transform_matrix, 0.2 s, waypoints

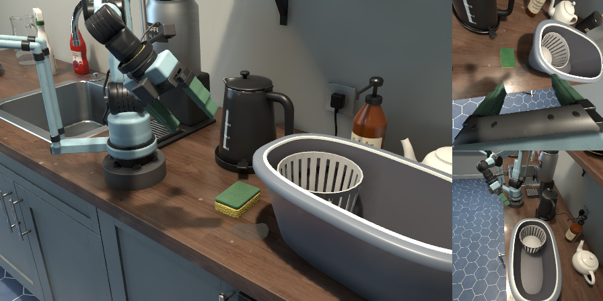R 254 146 259, -5 60 -80, 54 69 48, 94. Camera 1012 140 572, -89 8 -45, 10 100 -1
matrix: -0.839 0.542 -0.054 0.254 0.406 0.688 0.602 0.146 0.363 0.483 -0.797 0.259; gripper: 0.094

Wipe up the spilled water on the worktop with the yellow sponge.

matrix: -0.982 0.142 -0.122 0.243 0.044 0.807 0.588 0.155 0.182 0.573 -0.799 0.238
